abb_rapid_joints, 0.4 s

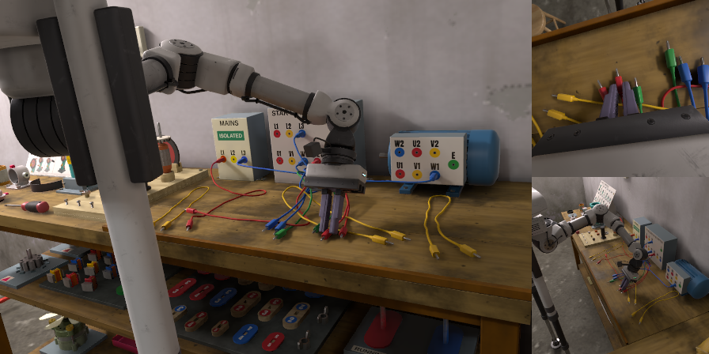R joints -2 101 112 100 52 76 -67, 502 -322 16, -48 14 -87, 29 96 0, 10. Torso joints 573. Base. Camera -287 -426 343, 93 26 -26, 24 -97 -11
MoveAbsJ [-2.0,101.1,112.4,99.8,52.0,75.7,-67.1], vmax, fine, tool0;
g_MoveTo 9.5;
Set_torso [573.2];
Set_base [0.0,0.0,0.0];

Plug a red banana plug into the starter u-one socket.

MoveAbsJ [-0.8,103.0,110.0,99.3,51.2,80.7,-62.4], vmax, fine, tool0;
g_MoveTo 0.0;
